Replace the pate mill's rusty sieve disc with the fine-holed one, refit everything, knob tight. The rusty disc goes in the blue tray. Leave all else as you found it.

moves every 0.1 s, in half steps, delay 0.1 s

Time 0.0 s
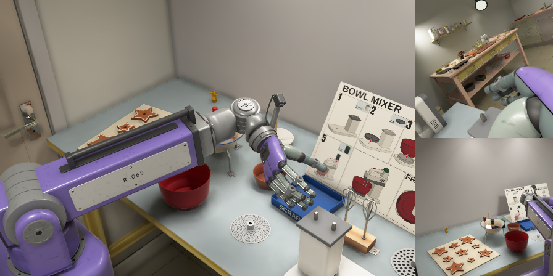C534 R548655431584539461462490408093t515490622i521603619m504605623r487605619l472601598e493643465

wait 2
Ri501500500r500493502l500498501
Ri502500500m501500500r500464501l501481507
Ri502500500m502500500r501442485l504457503
Rm502500500r503440464l509440482
Rr504462462l509452467
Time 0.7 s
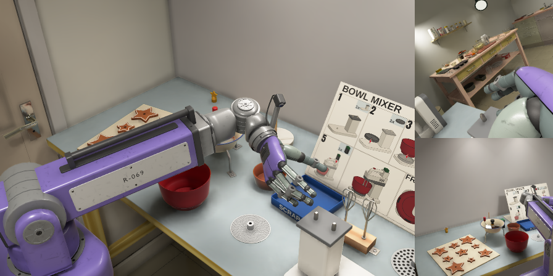C534 R548655431584539461462490408093t515490622i523603619m505605623r487570620l473581605e493643465

Rr503484472
Rr501496488l502495487
Rr500499495l501499498
Rl501499498 B495500500
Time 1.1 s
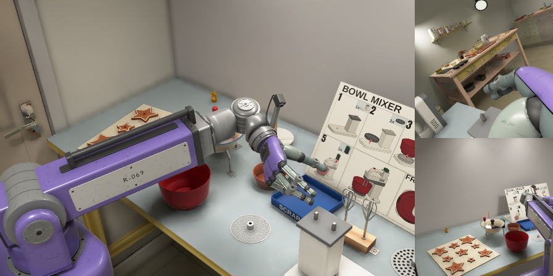C534 R548655431584539461462490408093t515490622i523603619m506605623r491532581l481533574e493643465

Rr500499498 B482500500
R497498496l501499498 B468500500
Rl501500498 B463500500
Rr500500499l501500499 B469500500
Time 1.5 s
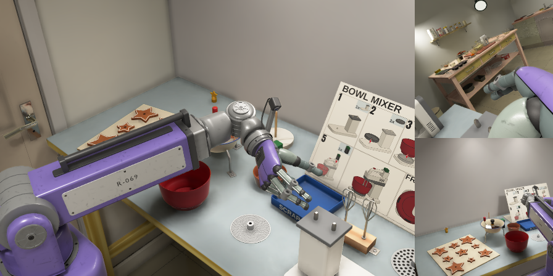C534 R543655427583539461462490408093t515490622i523603619m506605623r491531579l481532572e488643460

B484500500
hold
hold
hold
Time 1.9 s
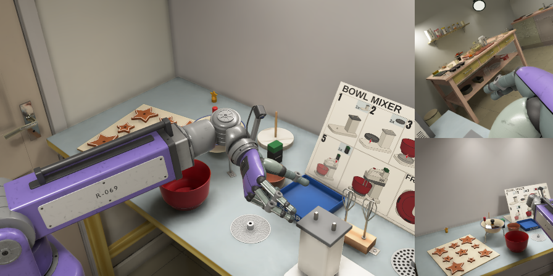C534 R537655421584539461462490408093t515490622i523603619m506605623r491531578l481532571e482644454

hold
R504490505498496495500t500502500i500499500m500499500
R513480514496492491500t500505500i500496501m500495500
R522466526495484484500t500508500i500493502m500492500
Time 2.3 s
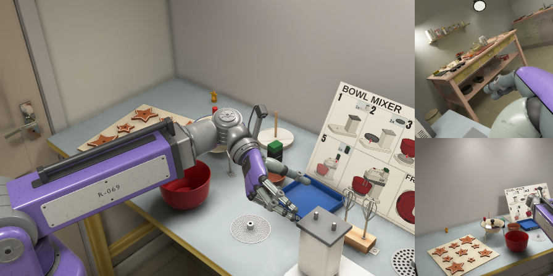C534 R538654421584538462463490408093t515491622i523603619m506605623r491531578l481532571e482644455

R530454537492478477500t500510500i500491503m500490500
R534442551491472472500t500511500i500491503m500489500
R534434562490470469500t500511500i500491502m500489500
R528432568490468469500t500511500i500492501m500489500
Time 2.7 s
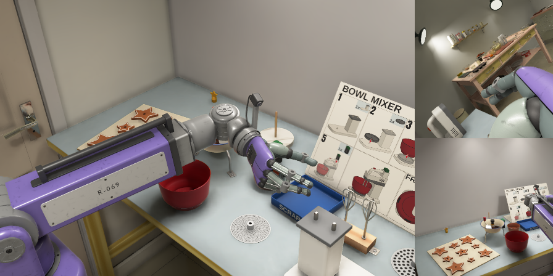C534 R545643431595521475477489403074t515503622i523592622m506592623r491531578l481532571e481641458

R525434571489466471500t500509500i500491501m500489500
R520436575488464473500t500507500i500490500m500489500
R515436579488464473500t500505500i500490500m500489500
R510440581489464475500t500505500i500492500m500495500
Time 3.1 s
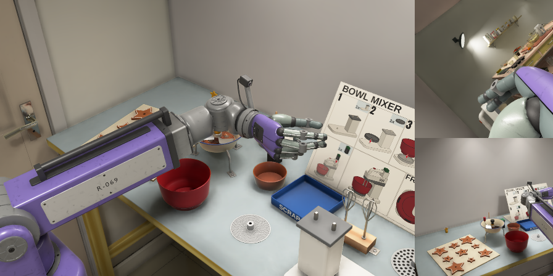C534 R550629447600500497497484401050t515514622i523580623m506578623r491531578l481532571e479640462

R504444583488462477500t500506500i500492500m500495500
R499446589488462477500t500507500i500496500
R494450588488462480500t500500499i500495499m500496499l501500500
R491452591487462482500t501516495i499489498m500489497r500499497l501500497
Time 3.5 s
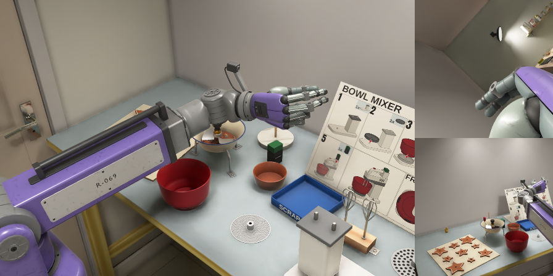C534 R551619463597487519516476404037t515520622i523572623m506572623r491531578l481532571e478638465

R485456592486462483500t500501500i501500500m501500500r500500499l501500500
R481462592487462486500t500503500i501500500m501500500
R475468594486462488500t499496502i501505501m500505502r500501501
R470472595484462489500i500503500m500503501
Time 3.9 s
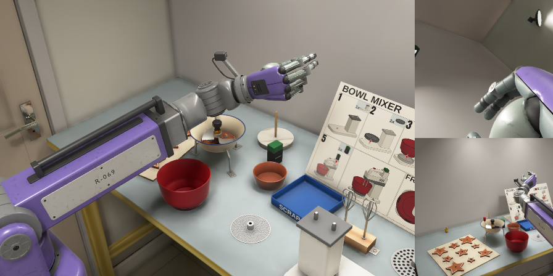C534 R548610483587480545536465414028t515526621i524568623m507568622r491531577l482532570e476636469

R468476594483462490500
R463482594482460492500t500499500m500501500
R461488595482460495500
R457494593479462497500
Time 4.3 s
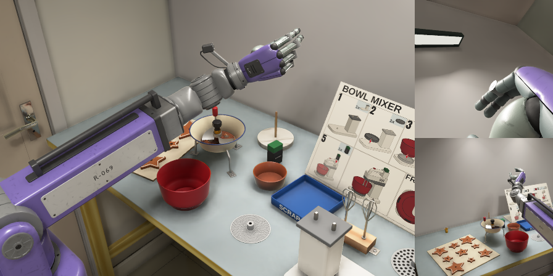C534 R542605503571481568554453430032t515524622i524571623m507571623r491532578l482532570e473635472

R454498591478464499500
R449506588477464501500
R448512585476464502500
R447518583475466504500
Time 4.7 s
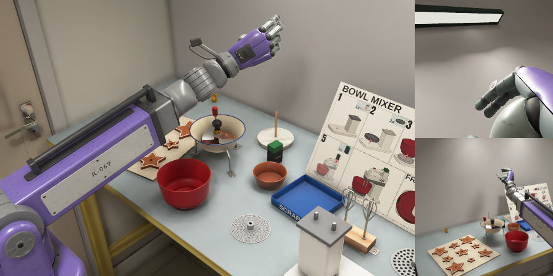C534 R530606525549494587570443457032t515524622i524571623m507571623r491532578l482532570e470632477

R446522575474470506500
R446528568471472507500
R446532564471472507500
R447538558470474508500
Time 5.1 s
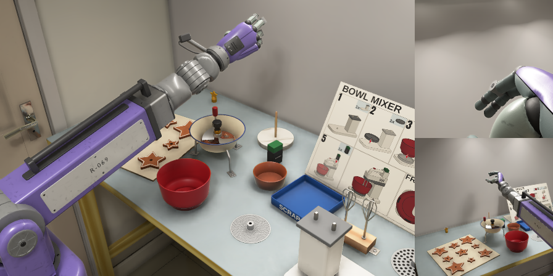C534 R521611540533511594578441480032t515524622i524571623m507571623r491532578l482532570e467630480

R447542553468478512500
R450546545465482513500
R452550537464484515500
R451554530462486515500
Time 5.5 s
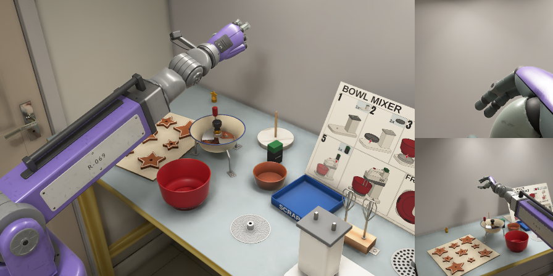C534 R510621551516533593583445505032t515524622i524571623m507571623r491532578l482532570e464628484

R453560522459490516500
R455566511455496516500
R459570500451500518500
R463570484448508519500
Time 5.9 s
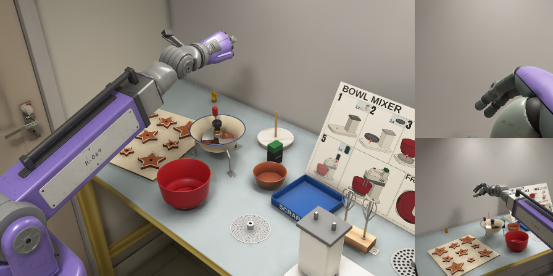C534 R500634556505559581588459524032t515524622i524571623m507571623r491532578l482532570e459625488

R470564467446516518500
R474554451445524517500
R479544440447532514500
R484530429451538509500
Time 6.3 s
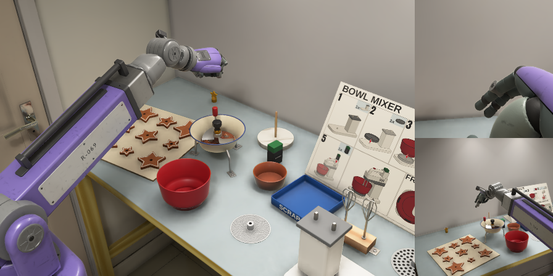C534 R493649550502584554595481526032t515524622i524571623m507571623r491532578l482532570e453621492

R486518423455542507500
R488506427463542505500
R489496437469538501500
R493492455480528498500
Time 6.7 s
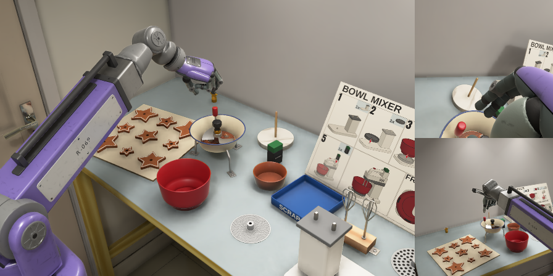C534 R490654532509597522600491499032t515524622i524571623m506571623r491532578l482532570e445616498

R496494470488518498500
R497496485
R498498495497502501500
hold
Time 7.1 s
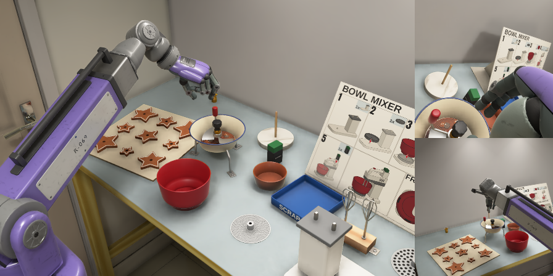C534 R489653527512598514599489488032t515524622i524571623m507571623r491532578l482532570e444616499

hold
R501500498
hold
Re500498500
R501500498
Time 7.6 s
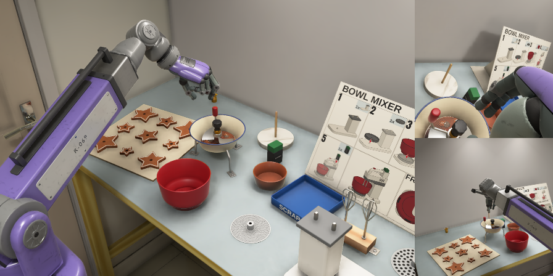C534 R489653527512598513599490488032t515524622i524571623m507571623r491532578l482532570e444616499

Re501496498
Re499496497
Re501494498
Re499494497
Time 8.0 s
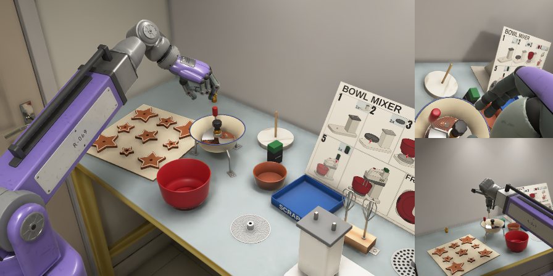C534 R489653527512598513599490488032t515524622i524571623m507571623r491532578l482532570e444615499

Re499492497
Re498494499
Re499492497
Re499492497
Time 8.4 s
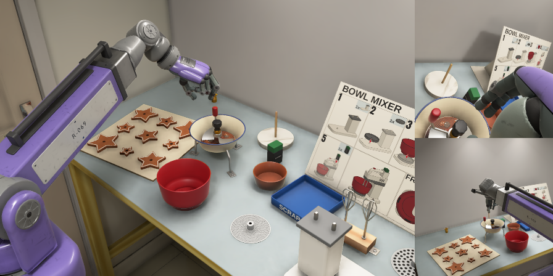C534 R489654527512598513599490488032t515524622i524571623m507571623r491532578l482532570e444614498

Re499492497
Re501492498
Re501490498
Re501492498
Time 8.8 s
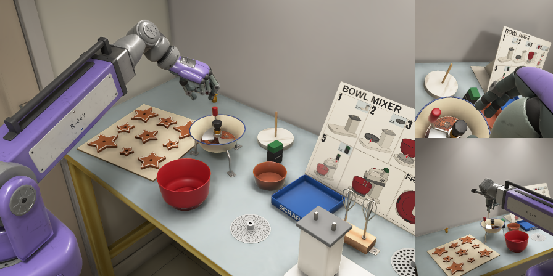C534 R489654527512598513599490489032t515524622i524571623m507571623r491532578l482532570e443612498

hold
R500496496e500496500
hold
R501496498
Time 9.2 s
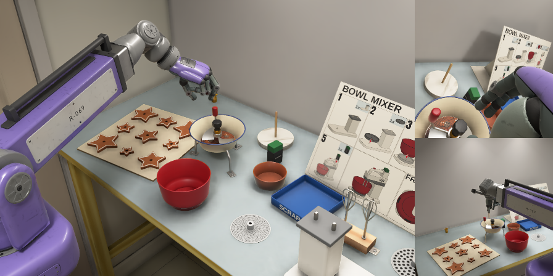C534 R489654527512598513599490489032t515524622i524571623m507571623r491532578l482532570e443611498

hold
hold
hold
R504506497501512503500
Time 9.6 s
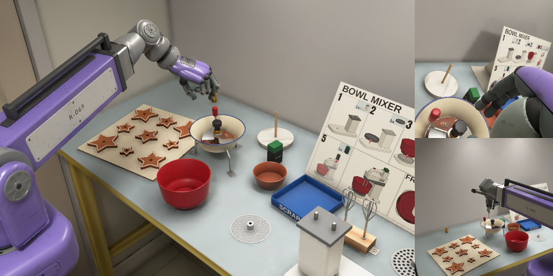C534 R489654527512598513599490489032t515524622i524571623m507571623r491532578l482532570e443611498

R508516498499526506500
R514522499499544511500
R519522499498560512500
R522520498497572514500
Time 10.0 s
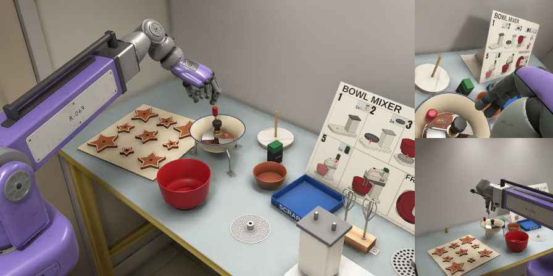C534 R491657527509599511594495467032t515524622i524571623m506571623r491532578l482532570e446612503

R522520498497574514500
R522520498495574513500
R522520498493574512500
R522520498492570510500
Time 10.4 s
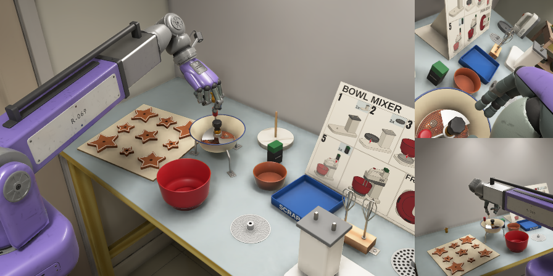C534 R495662527504600505566501425032t515524622i524571623m506571623r491532578l482532570e457613519

R519522499493564508500
R513524498494544506500
R506524497498522503500
R502514497
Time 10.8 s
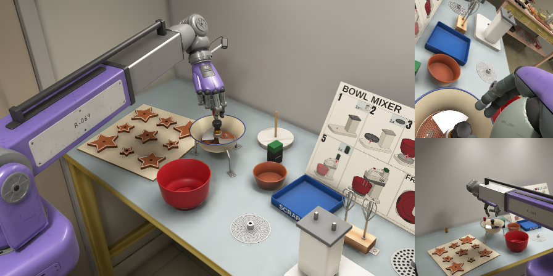C534 R498667527500600500533500406032t515524622i524571623m507571623r491532578l482532570e471617530

hold
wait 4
R500496496
hold
hold
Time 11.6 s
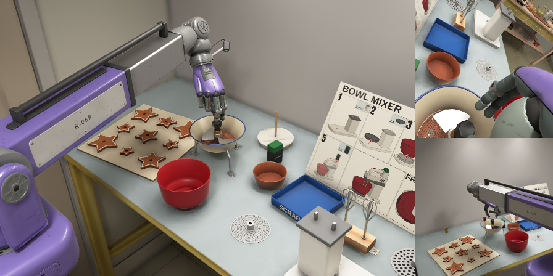C534 R498668527500600500532500405032t515524622i524571623m507571623r491532578l482532570e472619530

hold
R500506500500508500500
R500514500500514500500
R502522501502518501500
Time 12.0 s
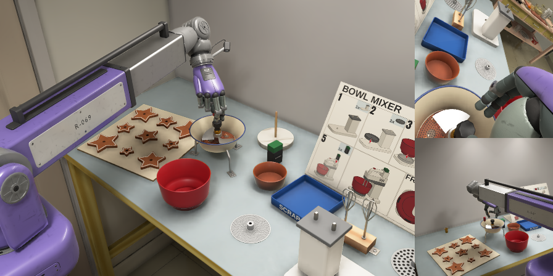C534 R498669527500600500529500404032t515524622i524571623m507571623r491532578l482532570e472619531

R502526501502518501500
R502524501502512501500
R500520500500506500500
R499514497
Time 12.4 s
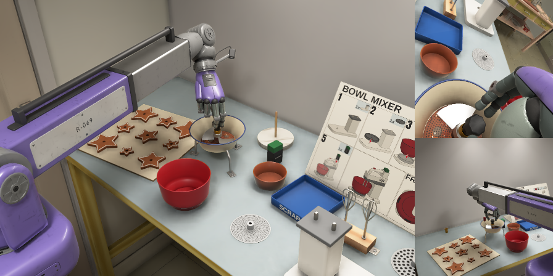C534 R498675528500600501519501402032t515524622i524571623m507571623r491532578l482532570e475624533

R499508497
R499502497499500502500
hold
hold
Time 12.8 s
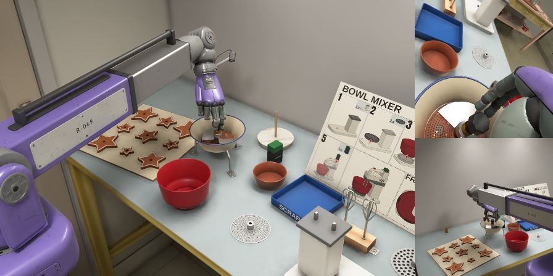C534 R498676528499600500519500402032t515524622i524571623m507571623r491532578l482532570e476625533

Rt500502500m500498500
Rt500505500i500497500m500495500
Rm500495500
Rt500504500i500497500m500495500
Rt500504500i500497500m500495500
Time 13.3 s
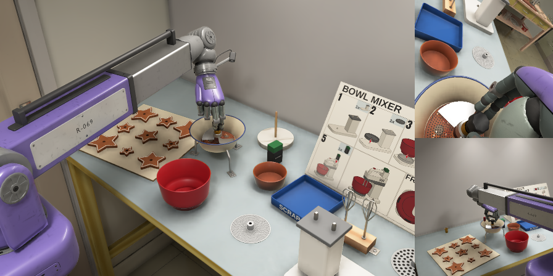C534 R498676528499600500519500402025t515528622i524569623m506566623r491532578l482532570e476625533

Ri500497500m500494500
Rt500499500i500497500m500500499
Ri500497500m500500499
Ri500496500
Rt500506499i500499500m500496499
Rt502516495i499494498m499491497r500499496l501500497
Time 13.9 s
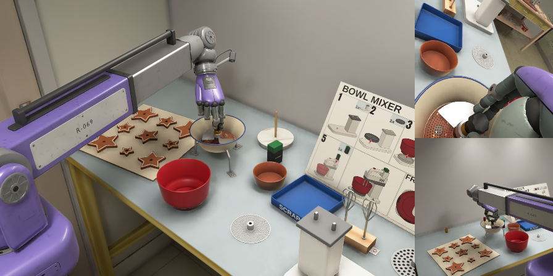C534 R498676527499600500519500402023t515528622i524565623m507565623r491532578l482532570e476625533

Rt503524491i498490497m499487495l502499496
R501498498500496500500t502518493i498491498m499489496r500499496
R502498497500480500500r500499496l502500496
R500498496501458498500t502517494i499491498r500499496l501499496
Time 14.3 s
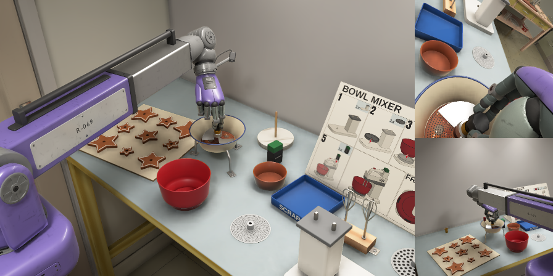C534 R498676528499600500521500402019t515531621i523565623m506564623r492531575l483531566e475625532

R499498497503428499500r500499496l501499496
R501498498503404499500t501518494r500499496l501499496
R501498498500392500500t501519493r500499496l501500497
R501498498501388498500t502522491i499490497m500489495r500499496l501500497
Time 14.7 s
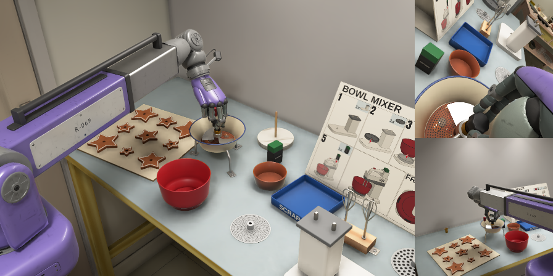C534 R498676527499600500561501421018t515530622i524564623m506563623r492529571l483530562e466625525

R499498497501388498500t503525490i498489497m500487495r500499496
R499498497503390499500t503526489i498488496m500486494r500500496l500501498
R500500500502388501500r500500496
R498500499503388499500l500501499
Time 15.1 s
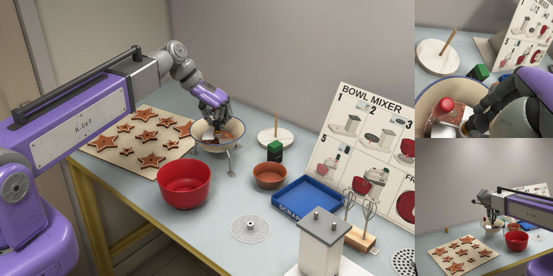C534 R498676527499600499600501497018t515531621i523564622m506563623r492529566l483530558e457625501

R498498499503388499500
R498498499503390499500
R500500500502388501500
R500500500502388501500
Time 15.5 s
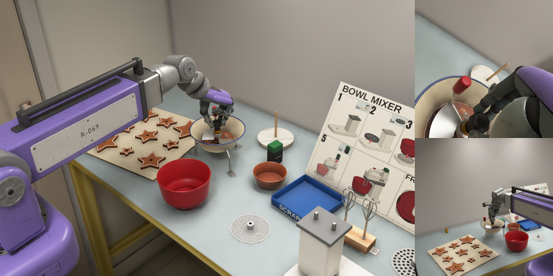C534 R498676527500600499573501569018t514531621i523564622m506564623r492529565l483531557e466625486

R500498500502388501500
R498498499502386501500
R498498499502386501500
R498498499502390501500
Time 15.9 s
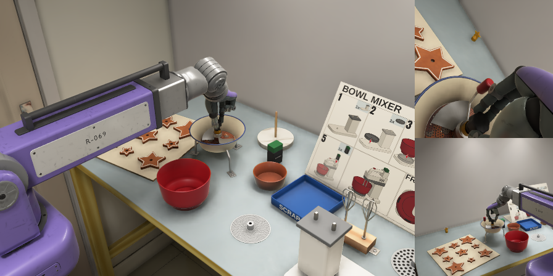C534 R498676527500600499503501600018t514531621i523564622m506563623r492529565l483531557e484625484

R498498499501408503500
R498498499501432503500
R498498499501460503500
hold
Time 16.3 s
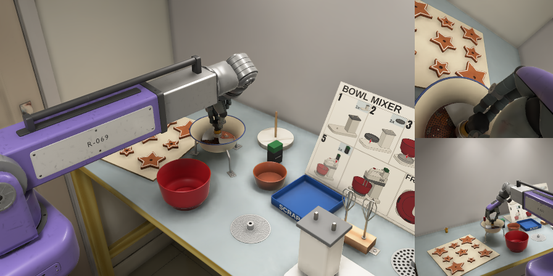C534 R498676527500600501447499585018t514531621i523564622m506563623r492529565l483531557e497626490

hold
hold
R498498499498502499500t501513496i499494499m500493497
R497498498498504499500t501500500i500499500m500499500r500500501
Rt500499500i500501500m500501500r500500501
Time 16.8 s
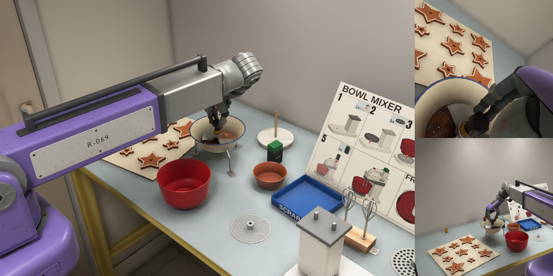C534 R498676527499600501444499583018t515530622i523564622m506563623r492529565l483531557e497626490

R498500499500506500500r500500499
R498500499500522500500t500500499i500501500m500501500r500500499
R499498497500544500500i500502500m500502500
R497498496498572499500t501497500i500504500m500505500
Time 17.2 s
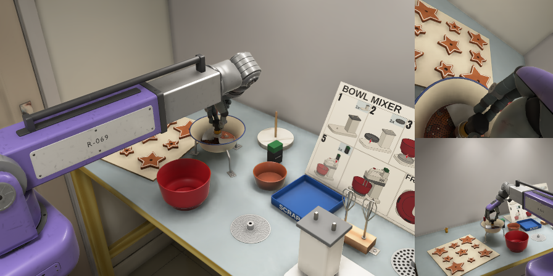C534 R498676528499600500453499589023t514527622i524565622m506565623r492529565l483531557e494625488

R499500497498596499500t501497500i500503500m500504500
R499498497501610498500i500501500
R499498497501614498500i500501500m500502500r500500503l500500505
R499498497501614498500r499501506
